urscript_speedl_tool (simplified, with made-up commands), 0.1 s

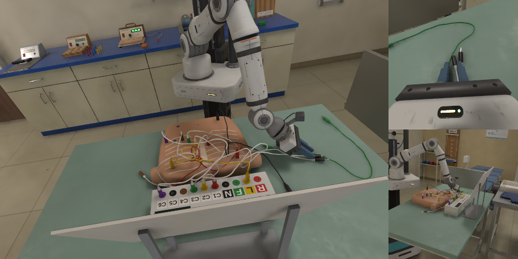R 327 576 532, 74 64 -20, -26 0 -97, 19. Base. Camera 1374, -9 62 78, 99 14 0

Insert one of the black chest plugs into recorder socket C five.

speedl(in_tool([0.000, 0.000, 0.000, 0.00, 0.00, 0.00]), a=5)
rq_move(255)
set_base([0.000, 0.000, 0.00])
